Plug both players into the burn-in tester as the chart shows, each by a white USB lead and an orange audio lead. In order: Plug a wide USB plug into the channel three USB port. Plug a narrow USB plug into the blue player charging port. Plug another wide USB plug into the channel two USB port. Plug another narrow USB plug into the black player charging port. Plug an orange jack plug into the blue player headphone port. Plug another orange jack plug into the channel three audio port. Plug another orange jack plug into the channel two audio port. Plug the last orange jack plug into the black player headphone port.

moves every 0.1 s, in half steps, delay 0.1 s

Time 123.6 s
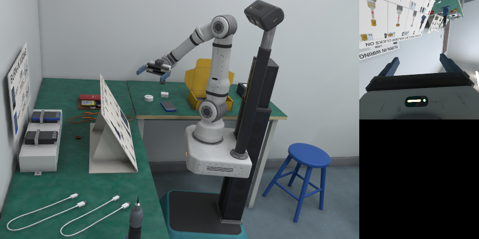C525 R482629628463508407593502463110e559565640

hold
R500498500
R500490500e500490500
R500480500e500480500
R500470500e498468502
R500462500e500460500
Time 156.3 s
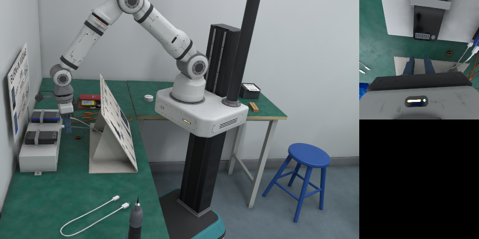C525 R411668546507600504457500590025e459540573

R542508391502484496500
R543508392503486495500
R549508395503486495500
R556506398503486495500
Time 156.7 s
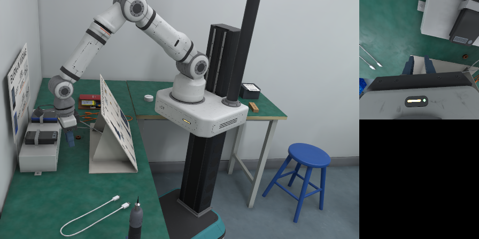C525 R420670524510599507448499585028e463545560

R564508405503484495500
R573508409502484496500
R579508415500484496503
R588504422503486495500
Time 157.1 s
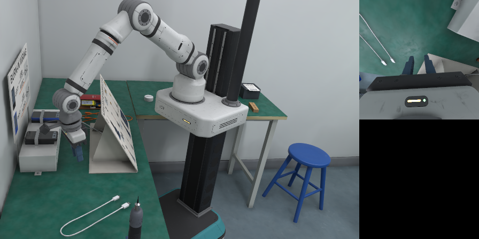C525 R434671506512599510439499579028e471549549

R593500431503486495500
R600498439503486495500
R604494448503486495500
R609488456505486496500
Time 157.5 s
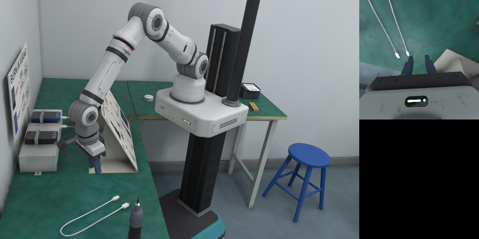C525 R454671493514598514431500573031e481550540

R610490463504486497500
R600504469502486496500
R584524474502488496500
R553550485
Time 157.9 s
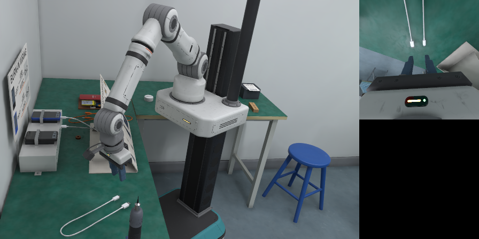C525 R474672487515597517425500566031e492549534

R523564494
R506566501
R499554502
R500530500
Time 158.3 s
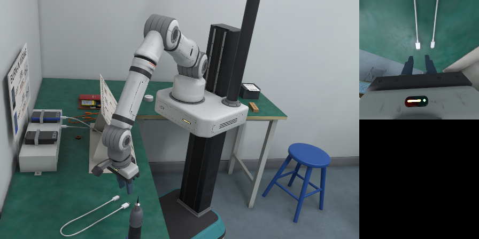C525 R477684486515597518424500565031e492557529

R500510500
hold
hold
R500514500
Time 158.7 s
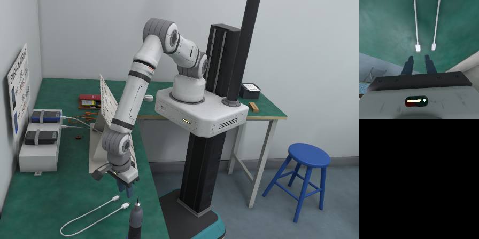C525 R477686486515597518424500565031e492558529

R498528499500502500500
R499548497500504500500
R499554497500506500500
R501552498
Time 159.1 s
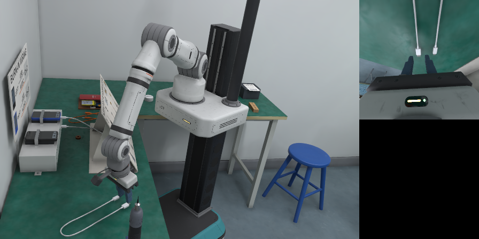C525 R477694485515597518426500567031e490564526

R500540500
R502526501
R502516501
R500506500
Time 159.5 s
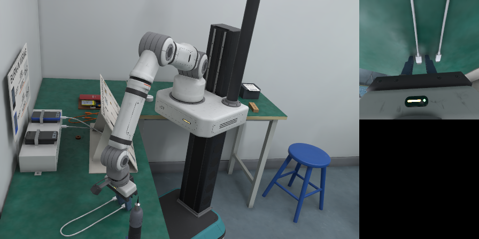C525 R477700485516597517426500567030e490569525

R500506500500500500503
R500506500500500500470
hold
hold
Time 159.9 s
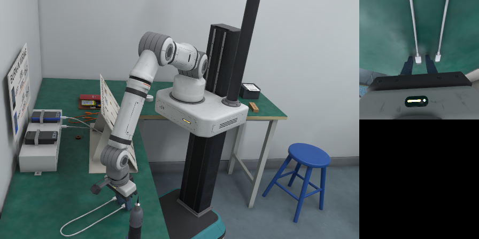C525 R477700485516597517426500567025e490569525

hold
hold
hold
hold
hold
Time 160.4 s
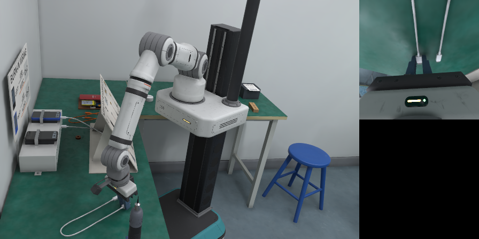C525 R477700485516597517426500567015e490569525

R495488506
R489466512
R479436518500496500500
R467422528500486500500
R441434539500466500500
